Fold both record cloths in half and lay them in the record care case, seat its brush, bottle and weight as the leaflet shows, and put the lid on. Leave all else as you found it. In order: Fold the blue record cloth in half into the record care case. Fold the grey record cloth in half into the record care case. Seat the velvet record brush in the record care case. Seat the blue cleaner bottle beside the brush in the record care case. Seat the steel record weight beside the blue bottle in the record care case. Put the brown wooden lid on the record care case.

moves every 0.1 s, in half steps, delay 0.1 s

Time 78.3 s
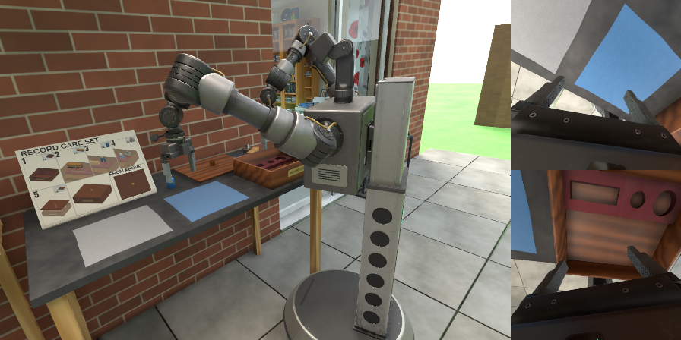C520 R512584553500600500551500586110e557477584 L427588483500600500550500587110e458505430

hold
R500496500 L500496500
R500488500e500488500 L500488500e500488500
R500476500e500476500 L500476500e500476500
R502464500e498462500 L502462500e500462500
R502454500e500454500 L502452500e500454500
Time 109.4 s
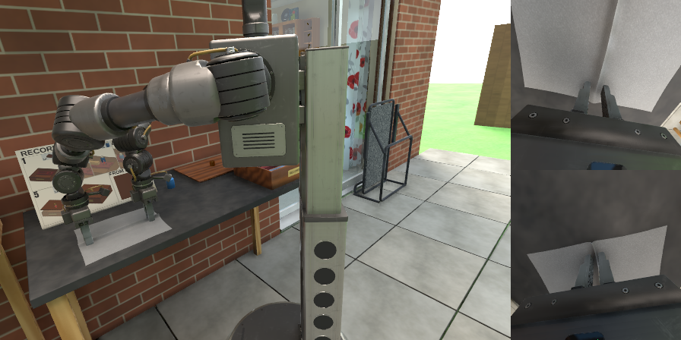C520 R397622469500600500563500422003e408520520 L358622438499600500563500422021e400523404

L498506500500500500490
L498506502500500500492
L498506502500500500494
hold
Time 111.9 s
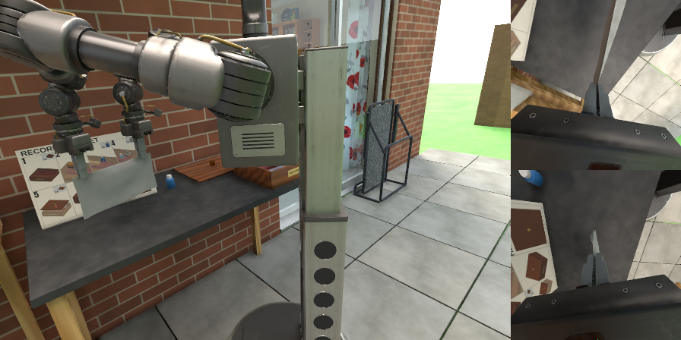C520 R398567480500600500587500451002e416475533 L373567437500600500588500452002e400479384

R498500531500458500500 L563500501500460500500e501492480
R498498527500458500500 L563498503500460498500e502492484
R498500525500460500500 L563500505502458498500e503490492
R495500523500460500500 L564500507502458498500e506484497
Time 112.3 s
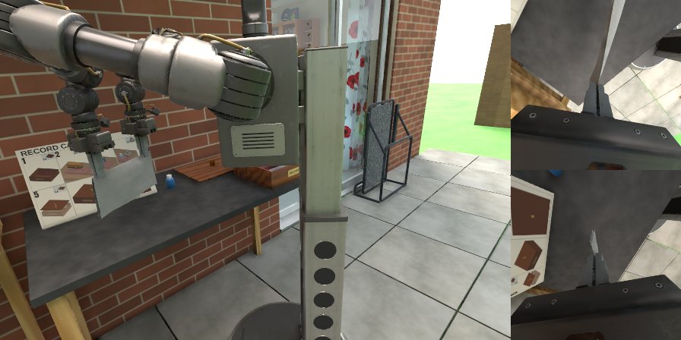C520 R397567485500600500597500477002e418474538 L385567437500600500597500477002e400477381

R495500521500460500500 L566502509500460500500e505488503
R495500519500460500500 L567500513500460500500
R496500517500460500500 L565498517500458500500
R496500513500460500500 L565500517500458498500
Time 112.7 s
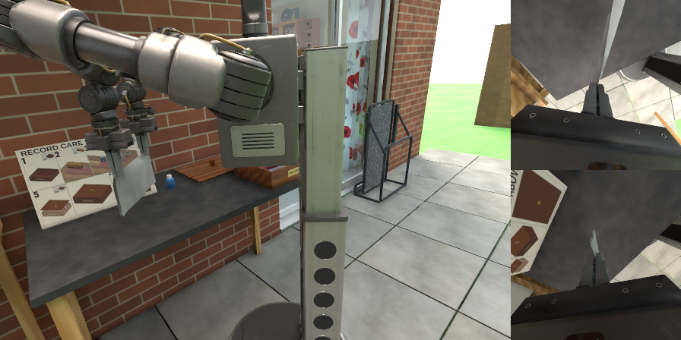C520 R396567489500600500600500504002e419473540 L398567440499600501600501504002e401476382

R493500509500460500500 L563500519500460498500
R495500507500464500500 L559500518500464498500
R497500507500470502500 L551500517500468500500e506490525
R499498504500478502500 L538500513500476500500e509480523
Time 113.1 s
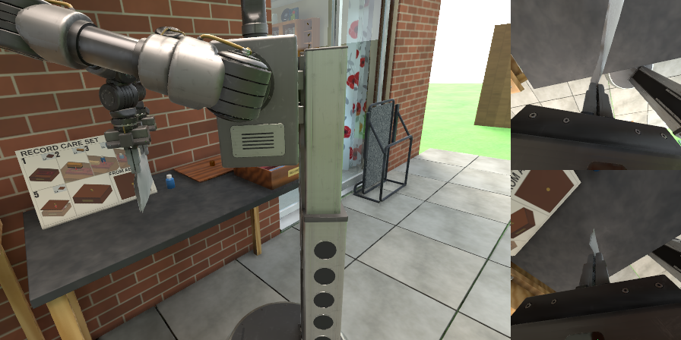C520 R395567491500600500596500528002e420473541 L409567443499600500596500529002e401476386

R498498502500484500500 L526500510500484500500e511478519
Le505488507
hold
hold
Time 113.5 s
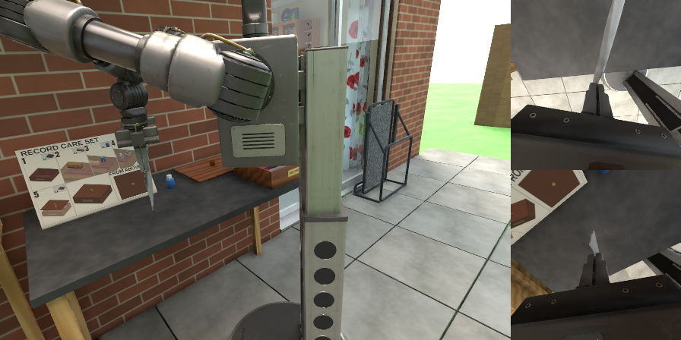C520 R395567491500600500594500535002e420472541 L412567444499600500593501536002e402473389

hold
hold
B499500498
B497500491
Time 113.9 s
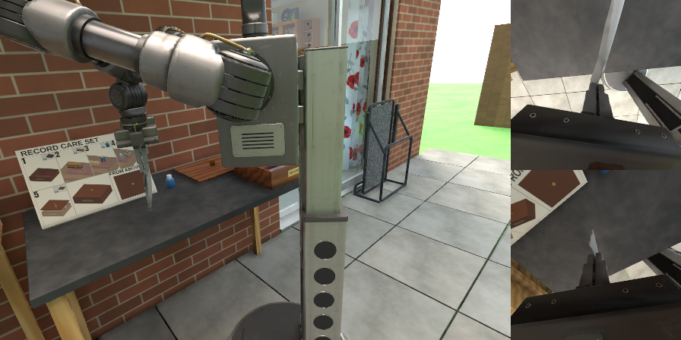C520 R395567491500600500594500534002e420473541 L412567445500600500594500535002e402473389

L502500500 B494500481
B490500470
R505500503 L505498503 B486500460
R505498505 B483501452
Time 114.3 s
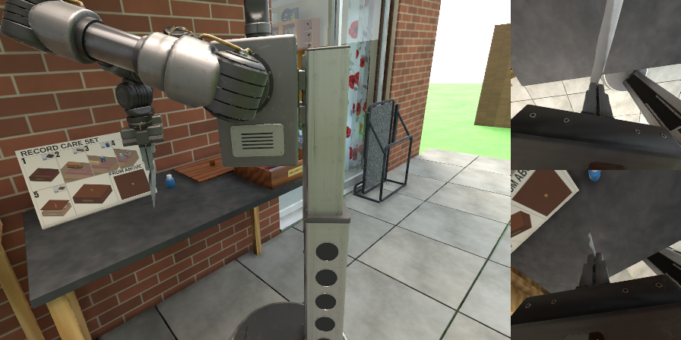C520 R403567500500600500596499527002e432473548 L416567452500600500596500528002e402474398

R505498503 B481501444
L502500502 B478501437
R502500500 B476501431
B474502425
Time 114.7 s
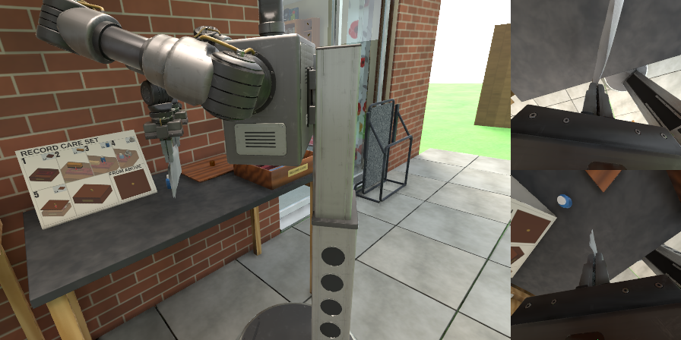C520 R425567518500600500600500509002e462473559 L429567468500600500600500510002e405474417

L502498500 B473502420
B471502418
B471502418
R502498498 B471502418
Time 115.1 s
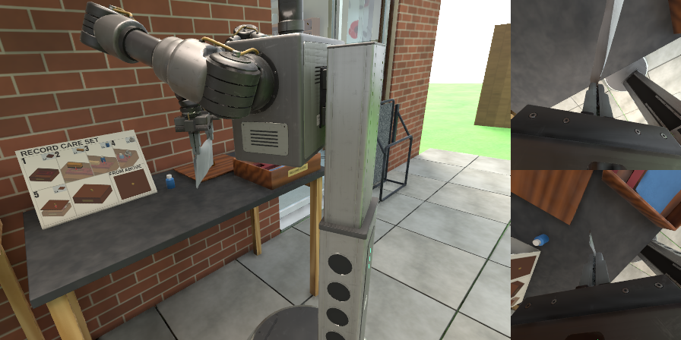C520 R458567534500600500599500485002e504473566 L450567485500600500599500486002e415474441

B472502420
B473502422
B475502426
B476502430
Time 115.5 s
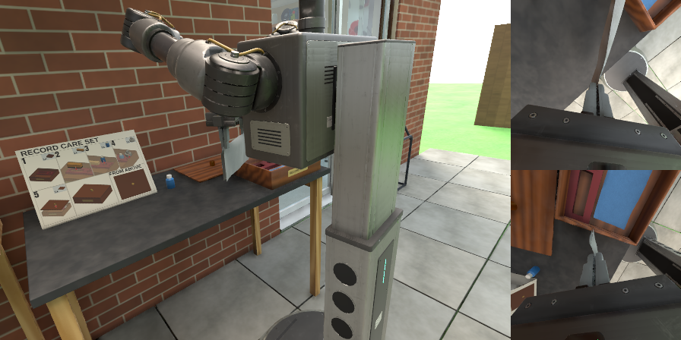C520 R493567542500600500593500462002e545473562 L474567496500600500593500463002e429473461

R498500498 B478502437
B480501444
L498500498 B483501453
B487501461
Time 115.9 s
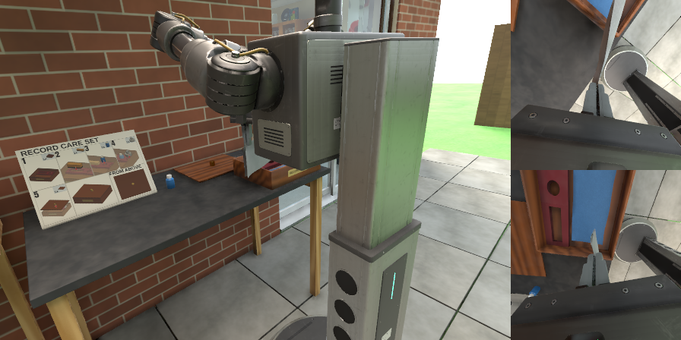C520 R518567542500600500585500447002e573473554 L492567500500600501586501448002e442473474

R496500501 B490501470
L496502501 B493501480
R496500501 B497501491
R496500499 L496500499 B505500490
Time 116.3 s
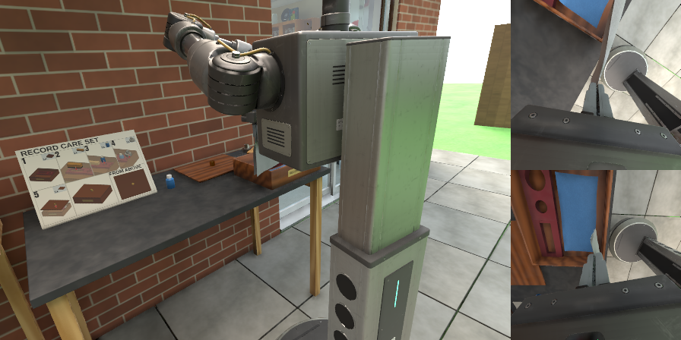C520 R528567541500600500582500442002e583473549 L499567501500600501582501443002e447474478

B516500476
R499502504 B528499457
L503502510 B537499442
B541498436
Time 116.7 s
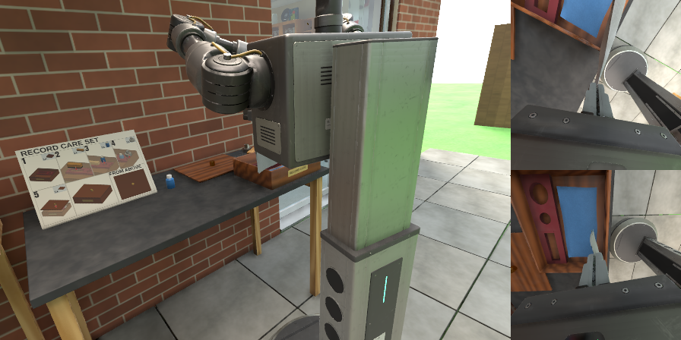C520 R535567552501600500575500434002e591473555 L502567514500600501576500435002e449474497

R505504505 L505502505498500500500 B538498440
B531499451
B519499469
hold
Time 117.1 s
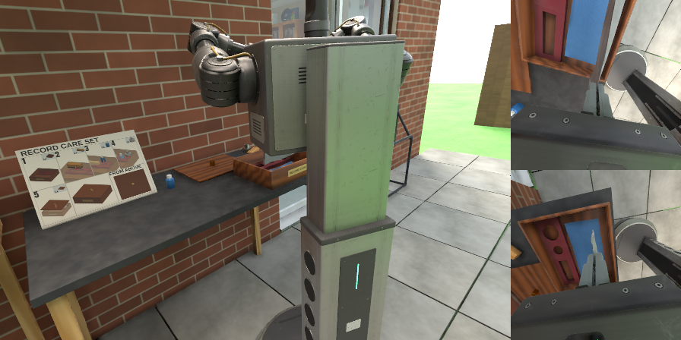C520 R549568566500600499565499424002e605473560 L512568534500600500566500425002e456474522

R495494493 L497496492
R497496494
hold
hold
